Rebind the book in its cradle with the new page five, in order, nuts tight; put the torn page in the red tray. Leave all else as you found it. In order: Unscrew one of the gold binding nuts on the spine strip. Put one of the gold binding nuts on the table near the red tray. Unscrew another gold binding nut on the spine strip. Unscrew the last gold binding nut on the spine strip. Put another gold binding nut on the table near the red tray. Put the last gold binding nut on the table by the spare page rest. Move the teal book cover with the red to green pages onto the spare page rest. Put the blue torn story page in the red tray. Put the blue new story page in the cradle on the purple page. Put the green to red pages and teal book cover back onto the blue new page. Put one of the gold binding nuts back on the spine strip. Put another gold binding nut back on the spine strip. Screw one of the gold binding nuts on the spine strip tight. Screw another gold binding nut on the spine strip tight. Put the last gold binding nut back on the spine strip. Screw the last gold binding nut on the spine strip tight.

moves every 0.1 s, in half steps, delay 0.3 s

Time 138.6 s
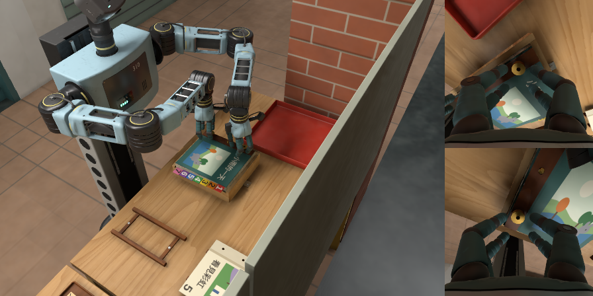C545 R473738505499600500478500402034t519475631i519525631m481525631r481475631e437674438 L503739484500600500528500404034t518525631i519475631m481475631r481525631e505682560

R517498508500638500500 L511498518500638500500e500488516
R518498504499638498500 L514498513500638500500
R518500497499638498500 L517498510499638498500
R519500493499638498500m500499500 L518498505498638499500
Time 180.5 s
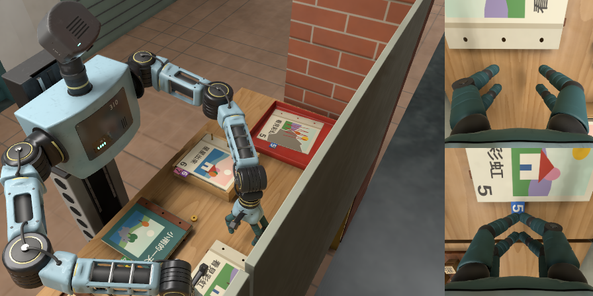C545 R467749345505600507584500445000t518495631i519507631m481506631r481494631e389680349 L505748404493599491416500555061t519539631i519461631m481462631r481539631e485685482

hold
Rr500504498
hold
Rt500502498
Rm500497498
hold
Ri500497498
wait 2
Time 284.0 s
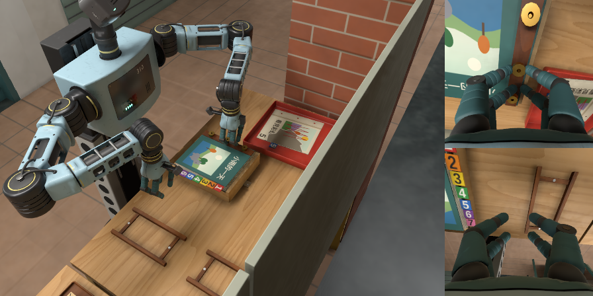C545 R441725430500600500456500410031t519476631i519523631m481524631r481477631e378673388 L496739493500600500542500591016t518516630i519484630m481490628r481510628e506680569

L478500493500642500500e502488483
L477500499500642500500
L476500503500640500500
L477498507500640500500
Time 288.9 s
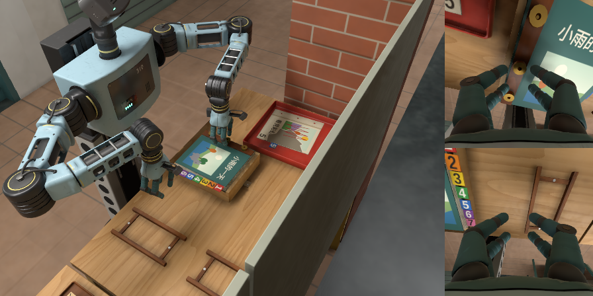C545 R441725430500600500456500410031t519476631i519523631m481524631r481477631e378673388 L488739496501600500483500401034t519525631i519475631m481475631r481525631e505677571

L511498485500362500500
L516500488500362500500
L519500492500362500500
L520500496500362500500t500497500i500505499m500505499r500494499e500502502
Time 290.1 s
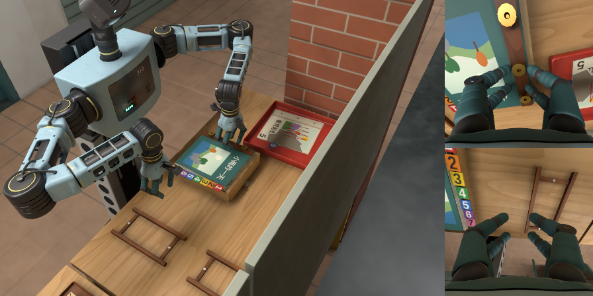C545 R441725430500600500456500410031t519476631i519523631m481524631r481477631e378674388 L496739492499600500563500578022t519519631i519481631m481481631r481518631e506679567

Lt500499499i500502499m500501499r500498499
Lt500496497i500509496m500506497r500494497
L498500498500508500500t500492496i500516494m500511495r500488494
L492498493500550498500t500490496i500517493m500513494r500487494
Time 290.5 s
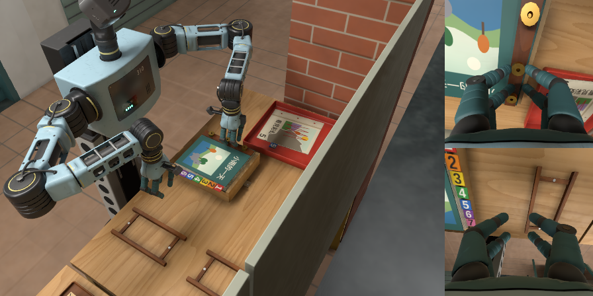C545 R441725430500600500456500410031t519476631i519523631m481524631r481477631e378674388 L497739494499600500538500592018t519516631i519481631m481487631r481513631e506680569

L487498488500596498500i500516494m500509496r500491496
L483498487500628500500
L479498490500638500500
L476498495500640500500e502496489
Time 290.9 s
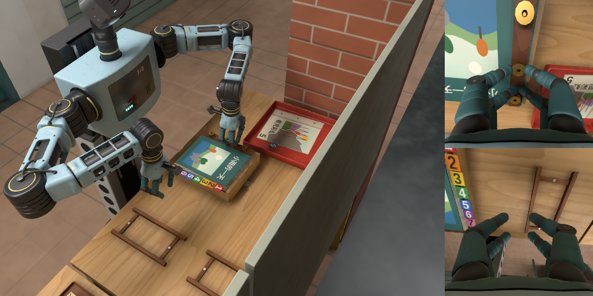C545 R441725430500600500456500410031t519476631i519523631m481524631r481477631e378674388 L496739493500600500554500584016t519515630i519484630m481493627r481506627e506680568

L475498499500642500500e502490489
L476498503500642500500
L477498507500642500500
L478498513500640500500
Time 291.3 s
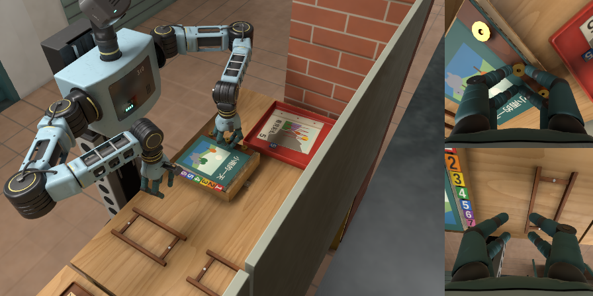C545 R441725430500600500456500410031t519476631i519523631m481524631r481477631e378674388 L493739491500600500599500513015t519515630i519484630m481493627r481506627e506680566

L482498518500640500500
L486498521500640500500
L489500523500642500500e498492519
L493500524500642500500
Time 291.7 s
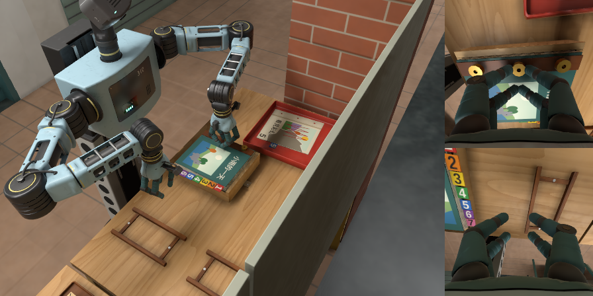C545 R441725430500600500456500410031t519476631i519523631m481524631r481477631e378674388 L489739492500600500572500431015t519516630i519484630m481493627r481506627e506679565

L499498525500640500500
L505498523500640500500
L509498523500640500500
L514500519500642500500
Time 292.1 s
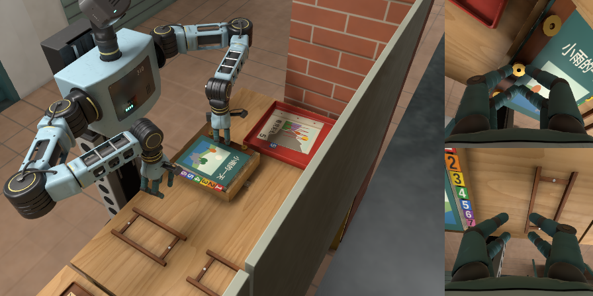C545 R441725430500600500456500410031t519476631i519523631m481524631r481477631e378674388 L488739495500600500491500400015t519516630i519484630m481493627r481506627e506678569

L518500517498642500500e496494519
L519498512498642500500e497492513
L520498506500640500500e497492507
L521498502500640498500e500496500
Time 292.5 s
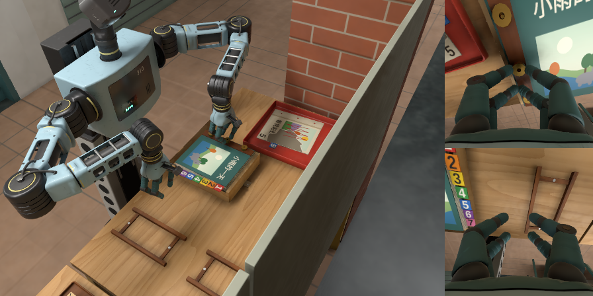C545 R441725430500600500456500410031t519476631i519523631m481524631r481477631e378674388 L490739499500600500417500445015t519516630i519484630m481493627r481506627e505678573

L521498495500642498500
L519500492500642500500
L515500486500642500500
L513500483500642500500
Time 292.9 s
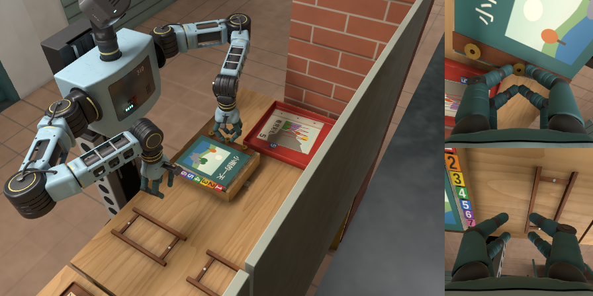C545 R441725430500600500456500410031t519476631i519523631m481524631r481477631e378674388 L494739500500600500405500530015t519515630i519484630m481493627r481506627e504677575

L508498482498634500500e506498480
L504498489498592500500e501494485
hold
L500498500500512498500
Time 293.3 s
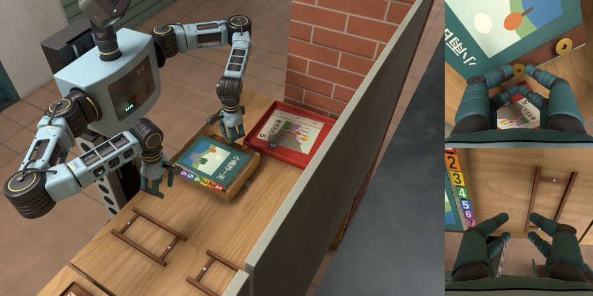C545 R441725430500600500456500410031t519476631i519523631m481524631r481477631e378674388 L497740497499600501464499593015t519515630i519484630m481493627r481506627e505677573

hold
hold
Lt500492498i500511496m500505498r500495498
L499498504500496500500t500497499i500504498m500502499r500498499
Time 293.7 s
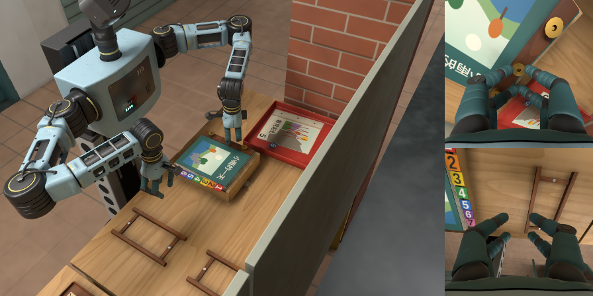C545 R441725430500600500456500410031t519476631i519523631m481524631r481477631e378674388 L497739495500600500493500600015t519515630i519484630m481493627r481506627e505676571

L499496504500486500500t500501500i500499500m500499500r500501500
L499494506500470500500t500503500i500497500m500497500r500503500
L497496513500432500500t500505500i500496500m500495500r500505500
L492498518500394500500t500509500i500491500m500487502r500513502
L486500519500372500500t500506500i500494500m500487503r500514503
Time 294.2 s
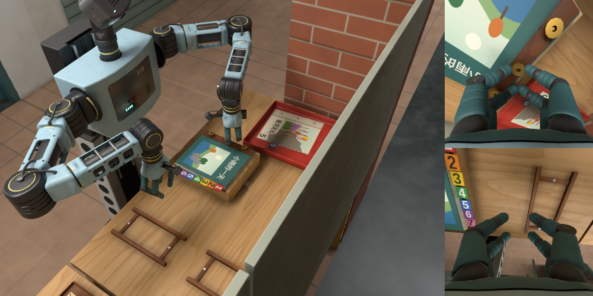C545 R441725430500600500456500410031t519476631i519523631m481524631r481477631e378674388 L497739496500600500490500599018t519516631i519482631m481493628r481506628e505676571

L483498518500364500500m500489503r500512503
L480498513500362500500m500493502r500508502e500500510
L479500509500362500500e497496507
L477500505500362500500e500496500
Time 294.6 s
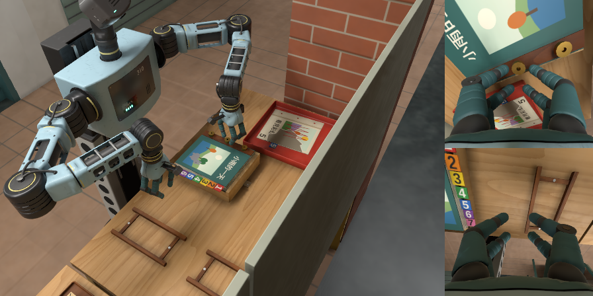C545 R441725430500600500456500410031t519476631i519523631m481524631r481477631e378674388 L496739499500600500430500571033t519524631i519475631m481481630r481519630e505677574

L476500501500362500500
L476498495500362500500m500499500r500501500
L479498490500362500500
L483500487500360500500
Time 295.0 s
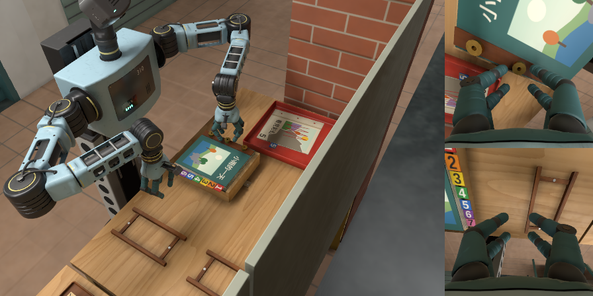C545 R441725430500600500456500410031t519476631i519523631m481524631r481477631e378674388 L492739500500600500400500503034t519525631i519475631m481476631r481524631e504677575

L484500485500360500500e505500476
L490500482500362500500e505498476
L493498479500362500500e505498476
L500500480500362500500
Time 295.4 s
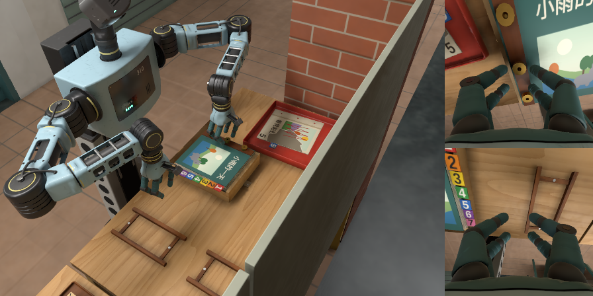C545 R441725430500600500456500410031t519476631i519523631m481524631r481477631e378674388 L488739498500600500443500418034t519525631i519475631m481475631r481525631e505678572

L504498481500362500500
L508500482500362500500
L511498485500362500500
L516498488500362500500
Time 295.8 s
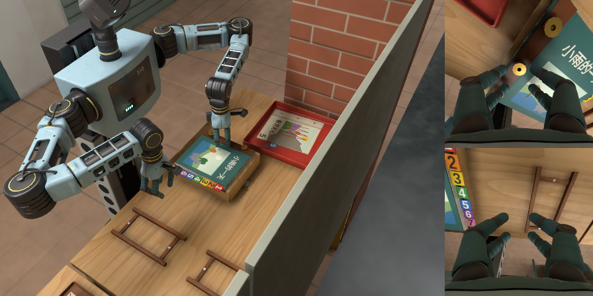C545 R441725430500600500456500410031t519476631i519523631m481524631r481477631e378674388 L488739494500600500516500401034t519525631i519475631m481475631r481525631e506678568

L519500492500362500500t500501500m500501500e501498496
L520500496500362498500t500497500i500505500m500506499r500494499
L520500500500362498500t500498500i500502500m500502500r500498500
L520500506500362500500t500497500i500505499m500506499r500494499
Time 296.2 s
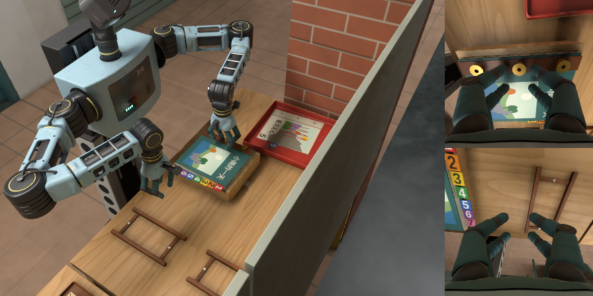C545 R441725430500600500456500410031t519476631i519523631m481524631r481477631e378674388 L490739491500600501586500449034t519525631i519475631m481475631r481525631e506679566

L519502510500362500500t500497500i500503500m500504500r500496500
L516502515500362500500t500496500m500502500r500498500
L514502517500370500500t500496499i500505499m500505499r500495499e498502517
L507502513500410500500t500497501i500503501m500504501r500497501e499496513
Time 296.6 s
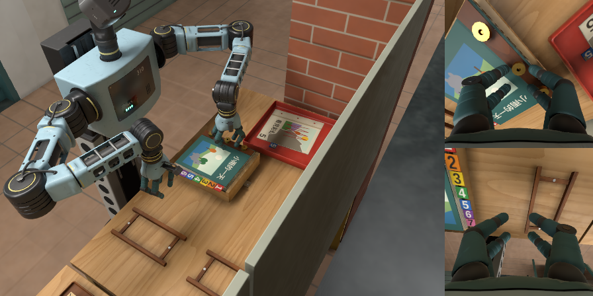C545 R441725430500600500456500410031t519476631i519523631m481524631r481477631e378674388 L494739491500600500594500533029t519523631i519478630m481479631r481522631e506679566

L502500508500456500500t500497501i500503501r500496501
Lt500497501i500498501m500503501r500497501
Lt500499500i500501500m500501500r500499500
Lt500495498i500508497m500507497r500494497
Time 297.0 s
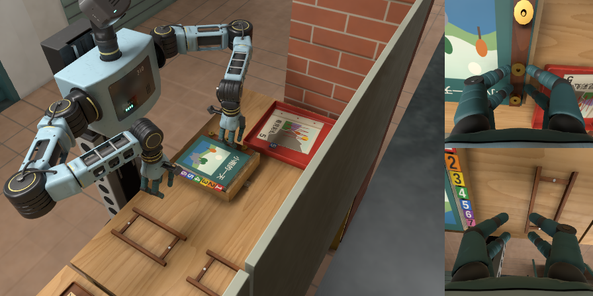C545 R441725430500600500456500410031t519476631i519523631m481524631r481477631e378674388 L497740493500600500543500590021t519518630i519481630m481484630r481517630e506679569

L498500500500508500500t500491497i500515495m500512495r500488495
L495500495500550500500t500490495i500517493m500515493r500486493
L489498488500598500500i500516494m500510495r500490496
L483498487500628500500t499489496i500517494m500508497r500492497
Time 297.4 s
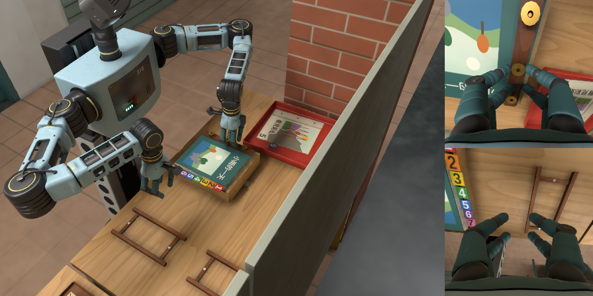C545 R441725430500600500456500410031t519476631i519523631m481524631r481477631e378674388 L497739494500600500538500592019t519517631i519481631m481487631r481514631e506679569

L481498488500638500500
L478498493498640500500
L475498497498642500500e502492491
L476498503498642500500
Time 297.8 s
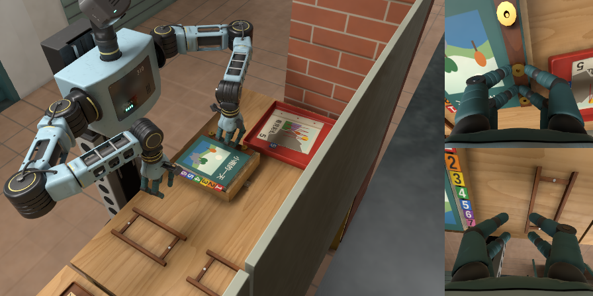C545 R441725430500600500456500410031t519476631i519523631m481524631r481477631e378674388 L495740492500600501577500564016t519515630i519483631m481494628r481506628e506679567

L475498509500642498500
L478498513500640498500
L481500516500640500500
L486500521500640500500e498494517
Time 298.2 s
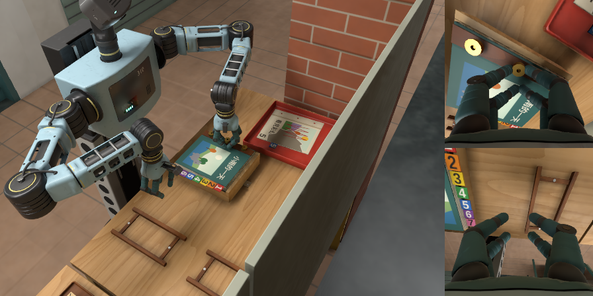C545 R441725430500600500456500410031t519476631i519523631m481524631r481477631e378675388 L491740491500600500598500479015t518515631i519484631m481495628r481506628e506679565

L489500523500642500500
L493500526500642500500
L499500525500642500500
L506500525500640500500
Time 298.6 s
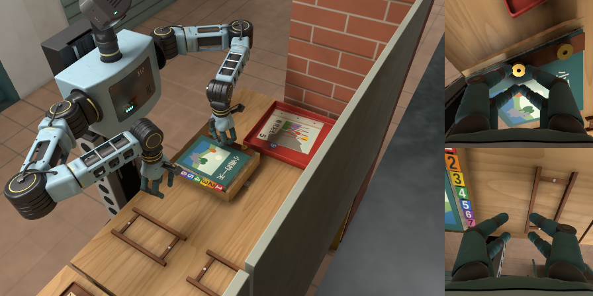C545 R441725430500600500456500410031t519476631i519523631m481524631r481477631e378674388 L488740493500600500545500411015t518515631i519484631m481495628r481506628e506678567

L509500523500640500500e497494523
L514500519500640500500e496492519
L518498517500642500500e498494517
L521498512500642500500e497496513
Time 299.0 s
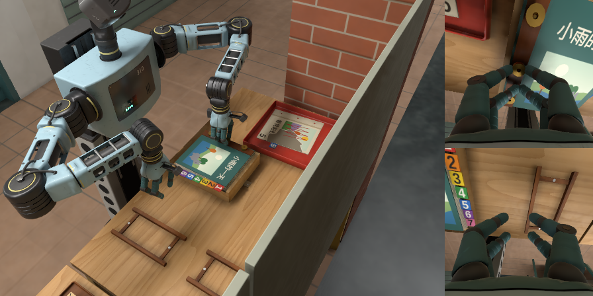C545 R441725430500600500456500410031t519476631i519523631m481524631r481477631e378674388 L488740497500600500459500409015t518515631i519484631m481495628r481506628e505678571

L522500507500642498500e498498509
L523500501500640498500e500500502
L521500495500640500500e501498496
L519498492500642500500t501490496i499515494m500508496e504500489
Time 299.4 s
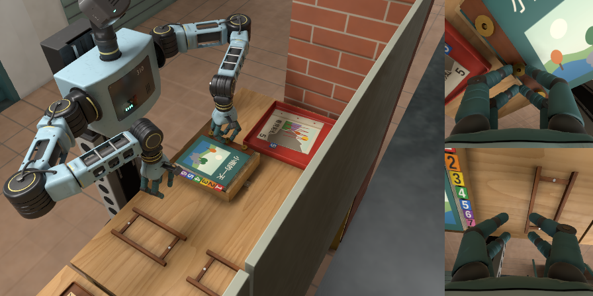C545 R441725430500600500456500410031t519476631i519523631m481524631r481477631e378674388 L491740500499600500403499475015t518515631i519484631m481495628r481506628e505677575

L516498488500642500500i499516494e502498483
L513500483498642500500t500489496i499516494e504500481
L508500482498632500500i499516493e504496479
L503498487498592498500i499516493
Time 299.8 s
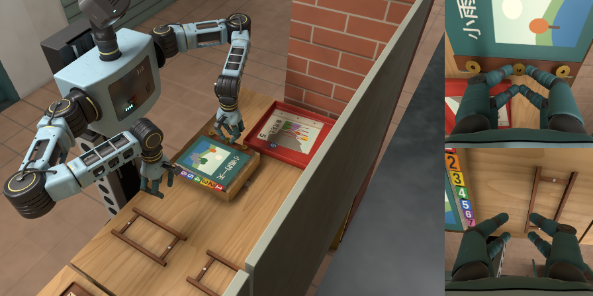C545 R441725430500600500456500410031t519476631i519523631m481524631r481477631e378674388 L495740499499600500420499560015t519515631i519484631m481495628r481506628e505677574

L501498496500544498500i499516493
Li499516493
L500500502500502500500i499516493
Li499516493
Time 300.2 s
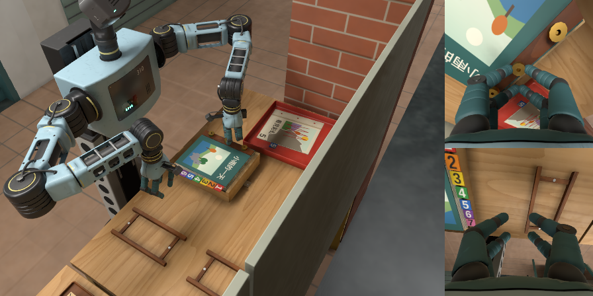C545 R441725430500600500456500410031t519476631i519523631m481524631r481477631e378674388 L497740496499600500487500599015t519515631i519484631m481495628r481506628e505676571

Li499516493
Lt500492497i499512495m500506497r500494497
L498498502t500497499i500504499m500502499r500498499
L498498502500496500500t500501500i500499500m500499500r500501500
L499496504500486500500t500503500i500497500m500497500r500503500
L497494507500468500500t500505500i500495500m500495500r500505500
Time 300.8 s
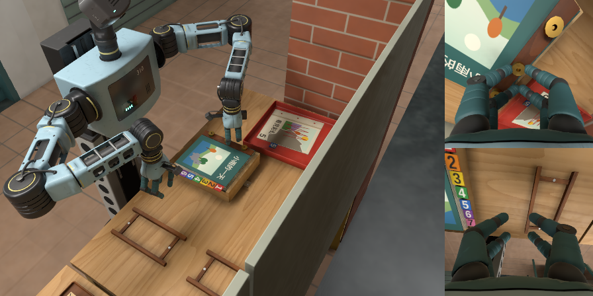C545 R441725430500600500456500410031t519476631i519523631m481524631r481477631e378674388 L497740496500600500493500600015t519515630i519483631m481494628r481507628e505676571

L494496511500432500500t500511500i500490500m500485502r500513502
L491498516500396500500t500507500i500494500m500485502r500514502
L488500519500372500500i500497500m500488502r500512502
L483498518500364500500m500493501
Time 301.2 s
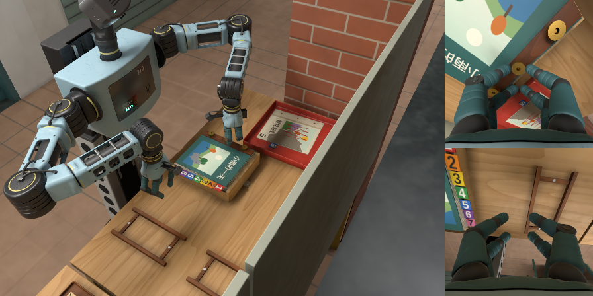C545 R441725430500600500456500410031t519476631i519523631m481524631r481477631e378674388 L497739496500600500480500598024t519519631i519479631m481490629r481511628e505676572

L481498514500362500500e496498511
L480498511500362500500e498498502
L479500505500362500500e500498500
L476500501500362500500m500499500r500501500e503504493
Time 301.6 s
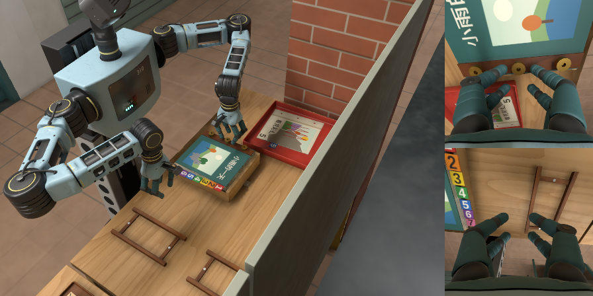C545 R441725430500600500456500410031t519476631i519523631m481524631r481477631e378674388 L495739499500600500416500554035t519525631i519474631m481477631r481523631e505677574

L476500495500362500500e502504489
L479498490500362502500e505502485
L482498485500360500500e506502480
L484498485500360500500e505502478
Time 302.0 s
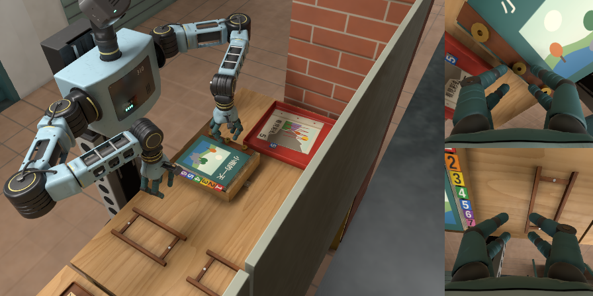C545 R441725430500600500456500410031t519476631i519523631m481524631r481477631e378674388 L491739500500600500404500470035t519525631i519474631m481475631r481524631e504677575

L490500482500362500500e505502476
L494500481500362500500e505502476
L500500480500362500500e503502477
L504500479500362500500
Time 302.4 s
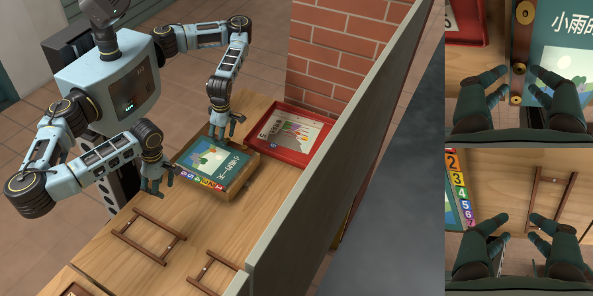C545 R441725430500600500456500410031t519476631i519523631m481524631r481477631e378674388 L488739497500600500462500407035t519525631i519474631m481475631r481525631e505677572

L508498482500362500500
L511500485500362500500
L516498488500362500500
L519498492500362500500i500501500
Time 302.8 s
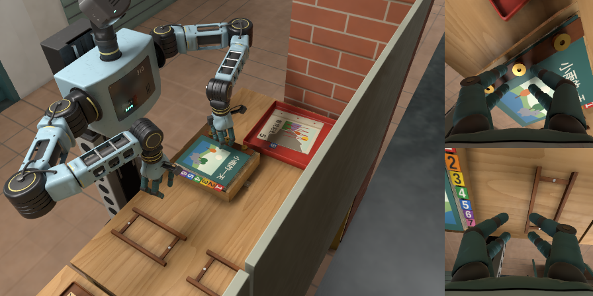C545 R441725430500600500456500410031t519476631i519523631m481524631r481477631e378674388 L488739493500600500547500412035t519525631i519474631m481475631r481525631e506677567

L520500496500362500500t500497500i500506499m500505499r500495499e502496498
L519502502500362500500t500498500i500502500m500502500r500498500
L520502506500362500500t500497500i500506499m500506499r500495499
L519500510500362500500t500496501i500504501m500503501r500497501
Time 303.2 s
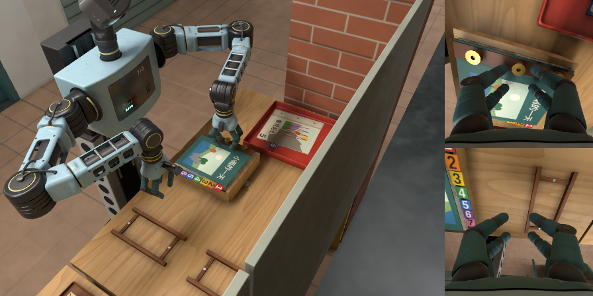C545 R441725430500600500456500410031t519476631i519523631m481524631r481477631e378674388 L491739491500600501598500479034t519525631i519475631m481475631r481525631e506679565

L516502515500362500500t500494500i500505500m500505500r500495500
L514502517500370500500t500496499i500506499m500505499r500495499
L509502512500410500500t499496500i500504500m500504500r500497500
L504500507500456500500t499496500i500500501m500504500r500497500
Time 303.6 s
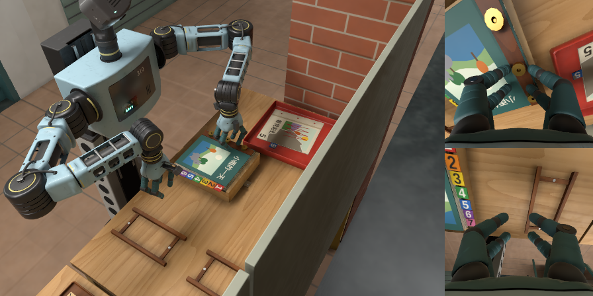C545 R441725430500600500456500410031t519476631i519523631m481524631r481477631e378674388 L496740492500600500571500570023t519520631i519481631m481481631r481520631e506679567

Lt500501501m500503501r500498501
Lt500502500m500503501r500497501
Li500501499r500497501
L496500501500508500500t500495499i500508498m500504499r500497499
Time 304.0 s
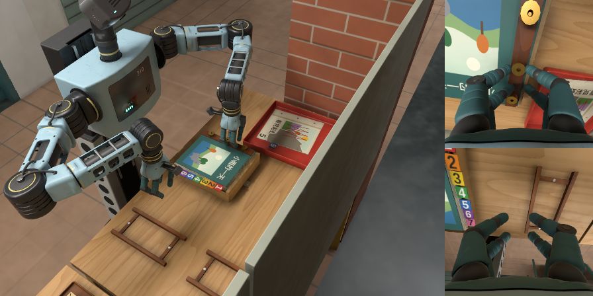C545 R441725430500600500456500410031t519476631i519523631m481524631r481477631e378674388 L497740494500600500538500592020t518517631i519481632m481485631r481516630e506680569

L493498495500550500500t500491497i500514495m500509496r500492496
L490498490500598500500t500488496i500519493m500514493r500487494e502494483
L483498487500628498500e503490477
L481498488500638498500t500489496i500518492r500492496
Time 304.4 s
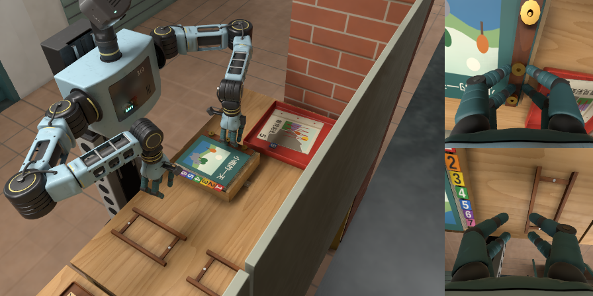C545 R441725430500600500456500410031t519476631i519523631m481524631r481477631e378674388 L497740493499600500542500591018t518517631i519482632m481488631r481513631e506680569

L478498493500640500500i500518493r500493497
L477498499500642500500
L476498503500642500500
L477498509500642500500
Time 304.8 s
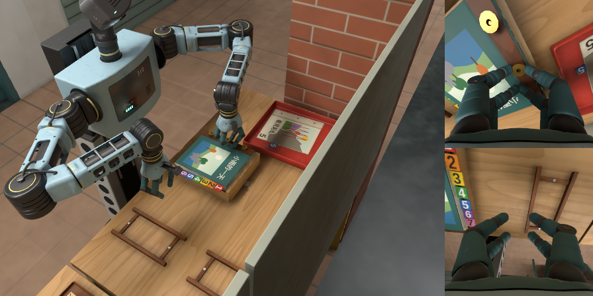C545 R441725430500600500456500410031t519476631i519523631m481524631r481477631e378674388 L494740491500600501594500535015t519515630i519484631m481495628r481507628e506678566

L478498513500642500500e500494508
L482498518498640500500e499490513
L486498521498640500500
L489500523500640500500
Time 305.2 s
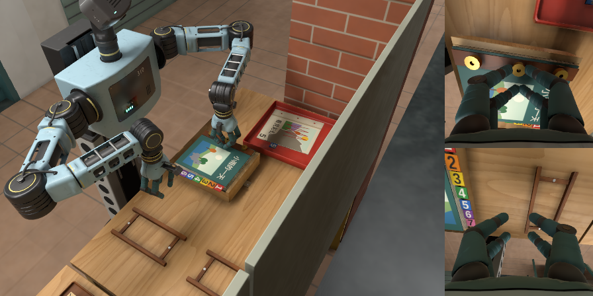C545 R441725430500600500456500410031t519476631i519523631m481524631r481477631e378674388 L490740491500600501586500448015t519515630i519484631m481495628r481507628e506679565

L495500526500642498500
L499498525500642500500
L505498523500642500500e497496523
L511498522500640500500e496494521
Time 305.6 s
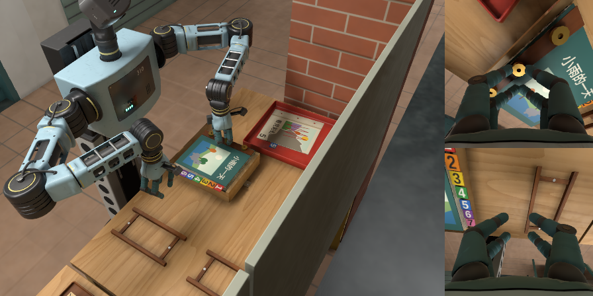C545 R441725430500600500456500410031t519476631i519523631m481524631r481477631e378674388 L488740495500600500514500401015t519515631i519484631m481495628r481507628e506678568

L514498519500640500500e496494521
L518498517500640500500e495492515
L521498512500642498500
L522498505498642498500
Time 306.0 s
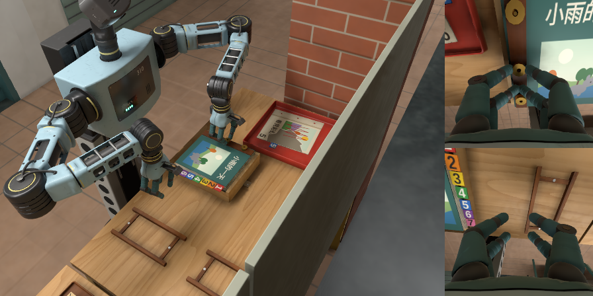C545 R441725430500600500456500410031t519476631i519523631m481524631r481477631e378674388 L489740498500600500431500428015t519516631i519484631m481495628r481507628e505677572

L521498502498642500500
L521498495500640500500
L519498492500642500500
L515498486500642498500e503494487
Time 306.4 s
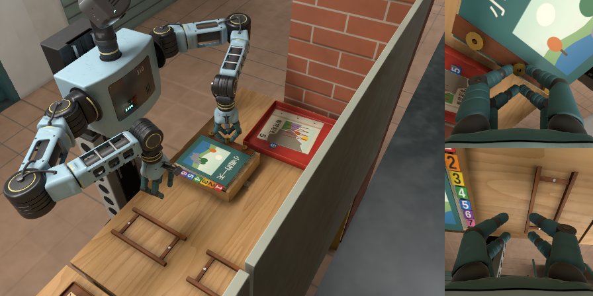C545 R441725430500600500456500410031t519476631i519523631m481524631r481477631e378674388 L493740500500600500400500509015t519516631i519484631m481495628r481507628e504676575

L513498483498642498500e504494479
L508498482498632500500e504494481
L504498489500592500500
hold
